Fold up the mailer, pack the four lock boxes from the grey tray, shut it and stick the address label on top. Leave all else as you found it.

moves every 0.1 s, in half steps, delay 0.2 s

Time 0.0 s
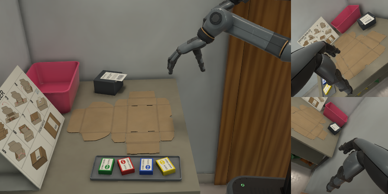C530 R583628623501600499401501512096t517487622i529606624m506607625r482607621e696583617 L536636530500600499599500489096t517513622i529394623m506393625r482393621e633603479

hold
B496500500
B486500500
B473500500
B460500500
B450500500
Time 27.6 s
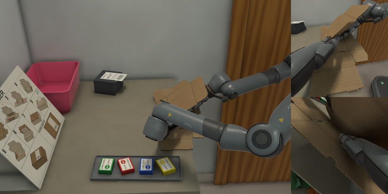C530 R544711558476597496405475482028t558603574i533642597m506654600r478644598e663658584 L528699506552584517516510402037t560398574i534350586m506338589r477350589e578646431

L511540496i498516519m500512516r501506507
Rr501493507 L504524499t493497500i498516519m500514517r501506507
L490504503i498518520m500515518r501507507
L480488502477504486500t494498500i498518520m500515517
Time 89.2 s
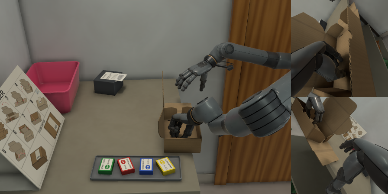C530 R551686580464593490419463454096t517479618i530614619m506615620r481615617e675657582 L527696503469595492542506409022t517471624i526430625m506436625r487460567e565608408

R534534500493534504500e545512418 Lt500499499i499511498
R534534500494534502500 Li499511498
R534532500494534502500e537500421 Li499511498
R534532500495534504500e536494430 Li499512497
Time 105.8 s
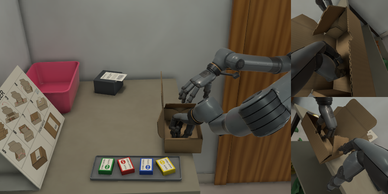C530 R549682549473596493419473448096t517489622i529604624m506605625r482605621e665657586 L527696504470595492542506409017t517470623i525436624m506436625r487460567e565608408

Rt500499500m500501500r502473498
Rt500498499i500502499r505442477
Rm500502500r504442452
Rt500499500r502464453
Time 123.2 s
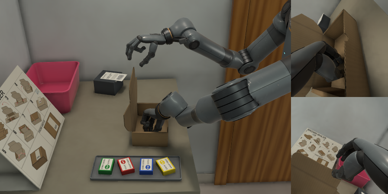C530 R488630540447581476416446502037t517520624i526573625m506574624r487540567e605651578 L500696513471595493538505408018t516471623i525437624m506436625r487460567e551607423

Li501492503
Lt502499500i501492503
R494504502t500502500i500498500m500499500 Li501491503
R494522502t500503500
R492544502500500500500t501509498i500495499m500496499r500500498 Li501490502
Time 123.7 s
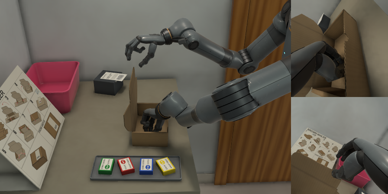C530 R488630540447581476416446502037t517520624i526573625m506574624r487540567e605651578 L500696513471595493538505408017t517470623i525438624m506436625r487460567e551607422

R492556502t500501500i500498500m500498500r500500499 Li501489502
R492554501499500503500t500505499i500497499m500497499
R494538500t499497501i500501501m500500501r500500501
Ri500501500 Lt500501500i501489502
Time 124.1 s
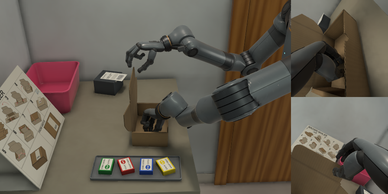C530 R487640540446581476417445502029t517525623i526570624m506571624r487540566e609654576 L500696513471595493538505408017t518470623i525437624m506436625r487460567e551607422

hold
Rt500501500i500498500m500499500 Li501488503
Rt500505500i500495500m500495500
R494504502 Lt499502501
Rt500505500i499495500m500495500
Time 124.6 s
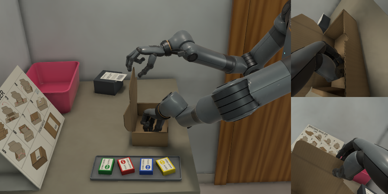C530 R487641540446580475417445502028t517525624i525569625m506570625r487540566e610654576 L500696513471595493538505408017t518470623i525437624m506436625r487460567e551607422

Rt500504500i500495500m500494500 Lt499500500i501487502
Rt500504500i500495500m500495500
Rt500504500i499494500m500495500
Rt500504500i499494500m500494500
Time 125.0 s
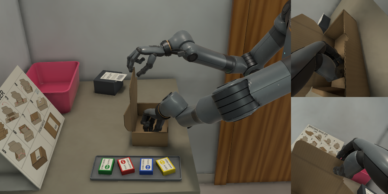C530 R487642540446580475417445502017t517530624i525563625m506564625r487540566e610654576 L500696513471595493538505408018t517471624i525437624m506436625r487460567e551607422

Rt500504500i499494500m500494500 Li501487503
Rt500504500i499494500m500494500
Rt500505500i499493500m500494500
Rt500504499i500496499m500498499 Li501486503
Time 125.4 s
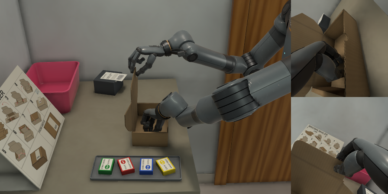C530 R487642540446580475417445502006t517534624i524557625m506557625r487540566e610654576 L500696513471595493538505408018t517471623i525436624m506436625r487460567e551607422

Rt502519493i499489495m500492495r500500498
Rt505533483i498480490m500487491r500500497
Rt506540478i498478488m500484490
Ri499482490r500500497 Li501486502
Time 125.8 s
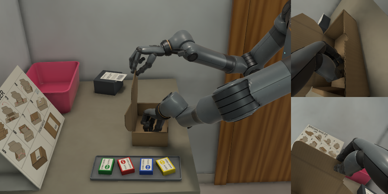C530 R487641540446580475417445502000t517536624i524554626m506552623r487540566e610654576 L500696513471595493538505408018t517471623i525436625m506436625r487460567e551607422

R494502502500500500500i498480490m500483490r500500497 Li501485502
hold
Ri498478489r500500497
hold
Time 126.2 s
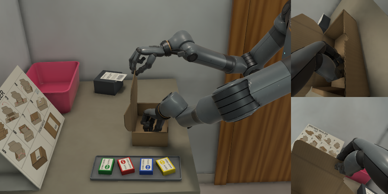C530 R487642540446581476416445502000t517539622i524554625m506552623r487540561e610654576 L500696513471595493538505408018t517471623i525436624m506436625r487460567e551607422

hold
R494500502r500501498
R493500504 Li501485503
hold
R495500504r500501498
Li501484503
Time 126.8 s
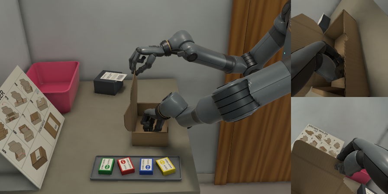C530 R487642540446581476416445502000t517539622i524554625m506551623r487541558e610654576 L500696513471595493538505408018t517471623i525436624m506436625r487460567e551607422

hold
R501502502500500506500
R511504503500500519500
R521508501500500532500
R526510502501500535500
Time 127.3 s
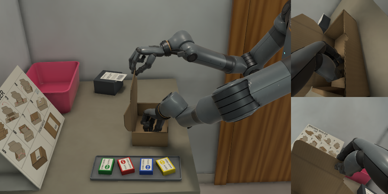C530 R487642540445580476417444502000t517539622i524554625m506551623r487542556e610655576 L500696513471596493538505408018t517471623i525436625m506436625r487460567e551607422

R525514500501500535500e566528470
R521516501499498536500 Li501484502
R519520500500498538500
R513526500502500537500
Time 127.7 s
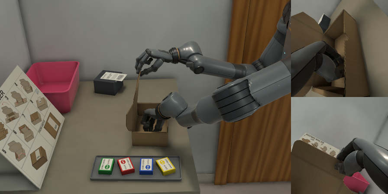C530 R492643539427565477433426502000t517539622i524554625m506551623r487542556e623661570 L500696513471595493538505408018t517471623i525436625m506436625r487460567e551607422

R504534501501500535500
R492544502500498534500
R480554502500500534500
R470562504499500530500t506534481r500501500e472494473
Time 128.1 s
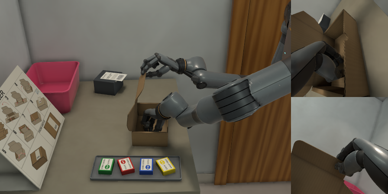C530 R497645539411539476460409500000t517540622i524554625m506552623r487542556e633664554 L500696512471595493538505408019t517471623i525434625m506436625r487460567e551607422

R463564503499500523500m500481488e462494500 Li501486502
R459558505500500519500e454492513
R459554505499500515500e447488517
R458554505500500513500t507536480i498481491e444484522 Li501486502
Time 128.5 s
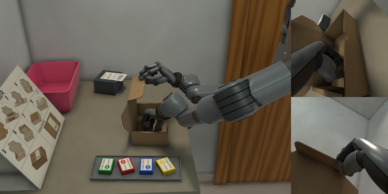C530 R493652539405519476480402500000t516539622i524552624m506552623r486543556e628663551 L500696513471595493538505408019t517471623i525435625m506436625r487460567e551607422

R468544506e464490520
R495514504500500481500e523508507
R521486501498500463500e569520499
R534470500498500454500e575518499 Li501486502
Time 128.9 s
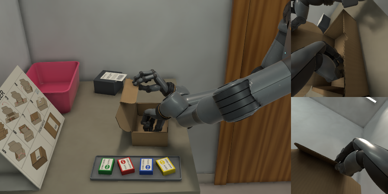C530 R487657540403506476494400499000t515538623i524552624m506554623r486543556e618661555 L500696513471595493538505408018t517471623i525435625m506436625r487460567e551607422

R527472500498500461500t505524490i499489495m500488494e556510503
R511488501499500477500t501504499i500498500m500499500
Rt500499500i500501500m500502501
R492508502t500499500i500502500m500503500 Li501488503
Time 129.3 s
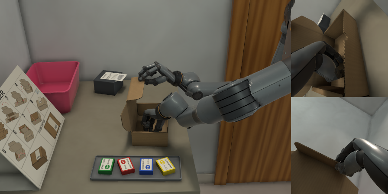C530 R494650539407530476470405500000t516538623i524551624m506551623r486543556e631664554 L500696513471595493538505408019t517471623i525434624m506436625r487460567e551607422

Rt500499499i500502499m500503499
Rt500498500i500502500m500503500 Lt501500500
Rt500493500i501509500m500509501r500499503
Rt501488500i502517499m500514501r500498506
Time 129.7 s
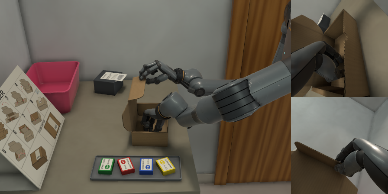C530 R494650539409533476466406500002t516536623i524554625m506555623r486543556e632664555 L500696513471595493538505408019t516471623i525435625m506436625r487460567e551607422

Rt501490501i502518499r500497507
Ri501512499r500498506
Ri500502501r500499505
Ri500497501r500500503
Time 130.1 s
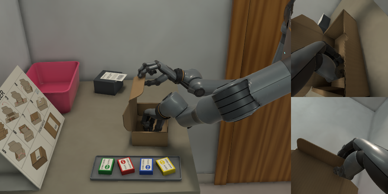C530 R494651539409533476466406500025t516527623i526569624m506567624r487541562e632664555 L500696513471595493538505408018t517471623i525436625m506436625r487460567e551607422

R506496500498500494500
R533478498498500480500
R553470502500502468500t500496500i500503500m500504501
R554476512502504466500t500495500i500505500m500505501 Lt499500500
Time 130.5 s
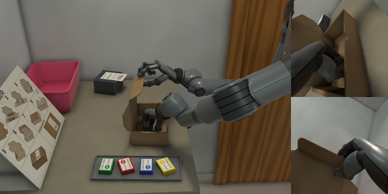C530 R496649539410536476463407501029t516524624i526570625m506570624r487540566e636664555 L500696513471595493538505408018t517471623i525436625m506436625r487460567e551607422

R543492522503506465500
R528512535505508465500i500502500
R519524544508508466500e508494563
R514528550509510468500e500490571
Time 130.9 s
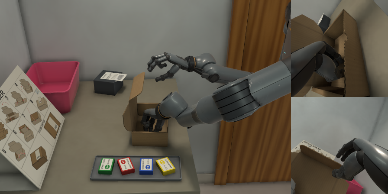C530 R507645541419555479443418501037t516520624i526574625m506574625r487540566e642665559 L500696513471595493538505408018t517471623i525436625m506436625r487460567e551607422

R513528553509512468500
R513530553508512466500 Li501486502
R512528551508510466500
R512528549509510468500
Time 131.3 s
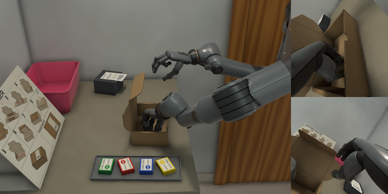C530 R513651552434574488425434502039t516519624i526575625m506574625r487540566e643663571 L500696513471595493538505408018t516471623i525436625m506436625r487460567e551607422

R512530551509512468500
R513532553508512466500
R510526543507508470500
R504514524505504484500
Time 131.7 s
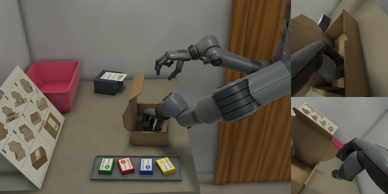C530 R517657563453588498412454505039t516519624i526575625m506574625r487540566e641661578 L500696513471595493538505408018t516471623i525436625m506436625r487460567e551607422

hold
hold
hold
hold
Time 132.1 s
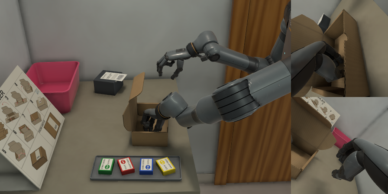C530 R520660568466594503406466507039t516519624i526575625m506574625r487540566e639660582 L500696513471595493538505408018t516471623i525436624m506436625r487460567e551607422

R494506502
R494508500
hold
hold
hold
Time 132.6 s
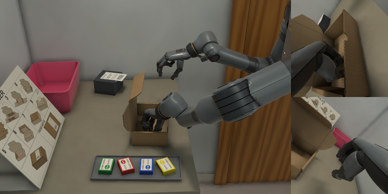C530 R520661568466594503406465507039t516519624i526575625m506574625r487540566e639660581 L500696513471595493538505408018t516471623i525435624m506436625r487460567e551607422

hold
Le510534499
Le522558491
L501528497e529566491
L502528499e532568494
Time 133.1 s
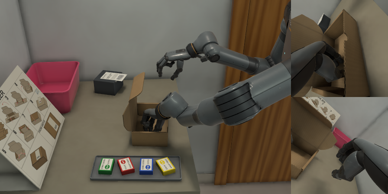C530 R520661568466594503406465507039t516519624i526575625m506574625r487540566e639660581 L500696513471595493538505408018t516471623i525436624m506436625r487460567e552609421

Li501486503e535570497
Le539572502
Le542574507
L502528499e546574512
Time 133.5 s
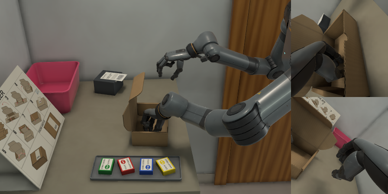C530 R520661568466594503406465507039t516519624i526575625m506574625r487540566e639660581 L500696513471595493538505408018t516471623i525436625m506436625r487460567e560625418

Le550574519
L502526499e553574527
Li501484502e555572535
Le546558533
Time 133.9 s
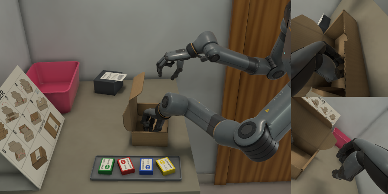C530 R520661568466594503406465507039t516519624i526575625m506574625r487540566e639660581 L500696513471595493538505408018t516471623i525437625m506436625r487460567e570639421

hold
L502526499
hold
hold
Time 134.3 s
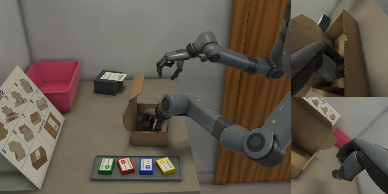C530 R520661568466594503406465507039t516519624i526575625m506574625r487540566e639660581 L500696513471595493538505408018t516471623i525436624m506436625r487460567e576646424

L506500500494500496500t500504500i502480502m500496500
L512470498492502494500t500510500i503473501m500490500
L510436499t500515500i503472498m500485500
L510416491t500518500i501491498m500482500
L509438463500500500500t500519500i500497499m500482500
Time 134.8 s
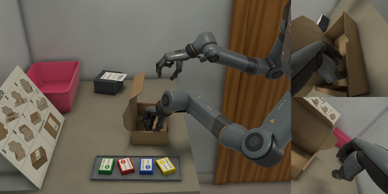C530 R519661569466594503406466507039t516519624i526575625m506574625r487540566e639660581 L502692512473596490538501407038t516476624i527414626m506430625r487460567e575645423

L506468433503500501500t500519500i500498500m500482500
L503488411503500501500
L503496405503500501500t501510499
R499500498 L505500406504500501500t501503500
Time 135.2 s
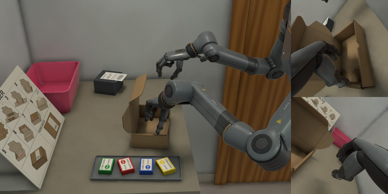C530 R519661569466594503406466507039t516519624i526575625m506574625r487540566e639660582 L503681503472596491537502407075t516498624i528405625m506408625r487460567e576641415

L506502408
R501500502 L509506417503502495500t500499500e537470446
L512512427505502488500
L515518434503502478500
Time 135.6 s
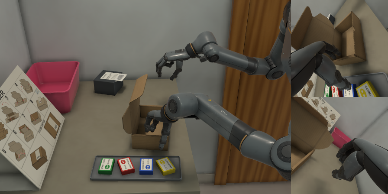C530 R519661568466594503406466507039t516519624i526575625m506574625r487540566e638660581 L505681480473596494537505407083t517504624i528403625m506404625r487460567e587633396

L517520442503502470500
L519522450503502465500
L519522456504502467500
L512514473502500480500
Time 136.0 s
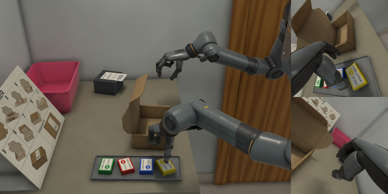C530 R519661568466594503406466507039t516519624i526575625m506574625r487540566e638660582 L509685467492600497536500407083t517503623i528403625m506404625r487460567e588626390

L503504491500500494500
L502500499499500498500
L501500502
hold
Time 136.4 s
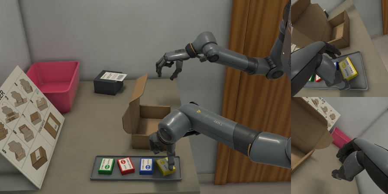C530 R519661568466594503406466507039t516519624i526575625m506574625r487540566e638660582 L511687464501600498535498407083t517503623i528403625m506404625r487460567e588625390

hold
L501518504503498501500
L500536506
L499540504503498501500
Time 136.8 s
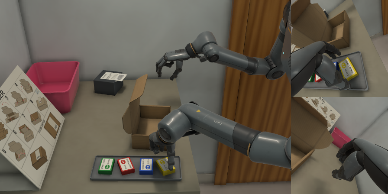C530 R519661568466594503406466507039t516519624i526575625m506574625r487540566e638660582 L511687464501600498536498407083t517503623i528403625m506404625r487460567e588625390

L501534502
L502520499
hold
L500500500
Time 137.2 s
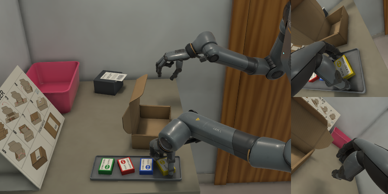C530 R519661568466594503406466507039t516519624i526575625m506574625r487540566e638660582 L511695465500600500537500407083t517503623i528403625m506404625r487460567e588628392

Lt500496500i500503500m500503500
Lt500494500i499506500m500505500
Lt500494500
Lt500494500i499505500m500505500
Lt500494500i499506500m500505500
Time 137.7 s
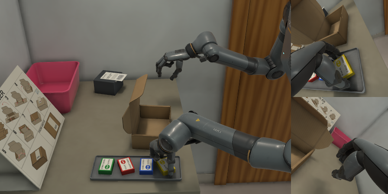C530 R519661568466594503406466507039t516519624i526575625m506574625r487540566e638660581 L511695465500600500537500407073t517498623i528408625m506408625r487460567e589629392

Lt500494500m500505500
Lt500495500i499505500m500505500
Lt499500500i500501500m500505500
Lt500498500i500501500m500501500
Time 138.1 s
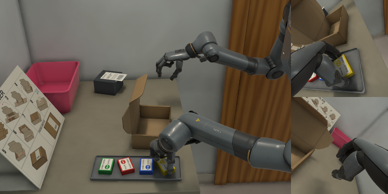C530 R519661568466594503406466507039t516519624i526575625m506574625r487540566e638660581 L511695465500600500537500407063t517493623i527413625m506413625r487460567e589629392

Lt500492500i500503500m500502499r500500498
Lt501487500i500506500m500503499r500500497
Lt501486500m500505499
Li499507500m500507499r500500497
Lr500500497
Li499508500
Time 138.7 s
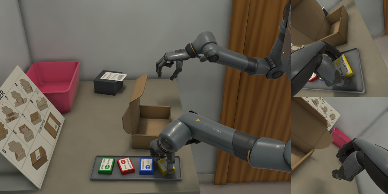C530 R519661568466594503406466507039t516519624i526575625m506574625r487540566e638660581 L511695465500600500537500407061t517491624i527414625m506413624r487460564e589629392

Lr500500497
hold
L500494500
L500470500m500506500r500499497
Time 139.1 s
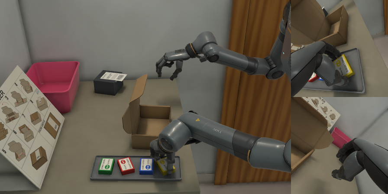C530 R519661568466594503406466507039t516519624i526575625m506574625r487540566e638660581 L511695465500600500537500407060t517491624i527414625m506414624r487460561e589629392

L499446503500498500500
L496446506501490502500
L492462509503480503500
L490474507504470505500i500506500r500499499
